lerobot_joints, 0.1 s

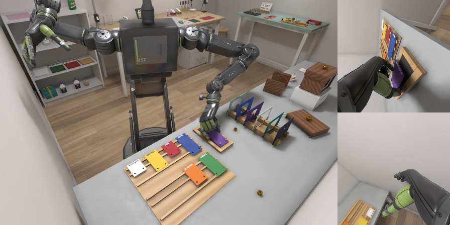R joints 66 112 -21 133 93 -72 109, 350 -366 409, 61 47 -64, 56 -83 -7, 96, tips 15 -12 123, 21 106 124, 4 106 125, -13 107 122, -28 104 102. L joints 54 71 -83 127 16 -41 10, 453 241 25, 58 31 -76, -47 88 0, 36, tips 15 -12 124, 15 -82 125, 6 -44 71, -10 -40 63, -21 -39 57. Torso joints 377. Base. Camera 1058 -84 683, -76 14 -63, 18 98 1
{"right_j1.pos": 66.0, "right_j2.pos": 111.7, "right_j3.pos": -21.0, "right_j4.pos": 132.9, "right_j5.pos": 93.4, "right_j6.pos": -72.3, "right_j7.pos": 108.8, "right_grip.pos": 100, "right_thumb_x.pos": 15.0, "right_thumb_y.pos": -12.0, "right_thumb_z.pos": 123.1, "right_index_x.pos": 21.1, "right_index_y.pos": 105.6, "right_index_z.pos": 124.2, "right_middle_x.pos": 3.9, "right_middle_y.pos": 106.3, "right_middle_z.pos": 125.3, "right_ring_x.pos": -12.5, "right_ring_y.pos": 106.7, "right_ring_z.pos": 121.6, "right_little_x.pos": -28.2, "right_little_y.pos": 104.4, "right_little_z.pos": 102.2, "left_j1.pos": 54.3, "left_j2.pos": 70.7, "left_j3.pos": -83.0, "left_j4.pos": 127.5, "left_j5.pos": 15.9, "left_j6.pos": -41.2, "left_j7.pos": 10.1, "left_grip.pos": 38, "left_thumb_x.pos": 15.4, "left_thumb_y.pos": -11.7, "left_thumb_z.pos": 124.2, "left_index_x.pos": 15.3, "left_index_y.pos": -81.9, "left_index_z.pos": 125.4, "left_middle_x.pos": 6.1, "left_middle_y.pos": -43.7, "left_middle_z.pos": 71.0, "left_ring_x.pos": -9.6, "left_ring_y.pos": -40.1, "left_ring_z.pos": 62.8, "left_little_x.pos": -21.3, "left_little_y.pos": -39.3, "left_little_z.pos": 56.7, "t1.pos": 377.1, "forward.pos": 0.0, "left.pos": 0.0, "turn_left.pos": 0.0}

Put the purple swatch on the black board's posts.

{"right_j1.pos": 66.0, "right_j2.pos": 111.7, "right_j3.pos": -21.0, "right_j4.pos": 132.9, "right_j5.pos": 93.4, "right_j6.pos": -72.3, "right_j7.pos": 108.8, "right_grip.pos": 100, "right_thumb_x.pos": 14.9, "right_thumb_y.pos": -12.0, "right_thumb_z.pos": 123.1, "right_index_x.pos": 21.1, "right_index_y.pos": 105.6, "right_index_z.pos": 124.3, "right_middle_x.pos": 3.9, "right_middle_y.pos": 106.3, "right_middle_z.pos": 125.3, "right_ring_x.pos": -12.6, "right_ring_y.pos": 106.7, "right_ring_z.pos": 121.6, "right_little_x.pos": -28.2, "right_little_y.pos": 104.3, "right_little_z.pos": 102.2, "left_j1.pos": 54.3, "left_j2.pos": 70.7, "left_j3.pos": -83.0, "left_j4.pos": 127.4, "left_j5.pos": 15.9, "left_j6.pos": -41.3, "left_j7.pos": 10.0, "left_grip.pos": 22, "left_thumb_x.pos": 14.9, "left_thumb_y.pos": -13.8, "left_thumb_z.pos": 124.2, "left_index_x.pos": 15.1, "left_index_y.pos": -79.2, "left_index_z.pos": 125.4, "left_middle_x.pos": 6.1, "left_middle_y.pos": -43.6, "left_middle_z.pos": 71.2, "left_ring_x.pos": -9.7, "left_ring_y.pos": -40.2, "left_ring_z.pos": 63.2, "left_little_x.pos": -21.0, "left_little_y.pos": -39.2, "left_little_z.pos": 56.6, "t1.pos": 377.1, "forward.pos": 0.0, "left.pos": 0.1, "turn_left.pos": 0.0}
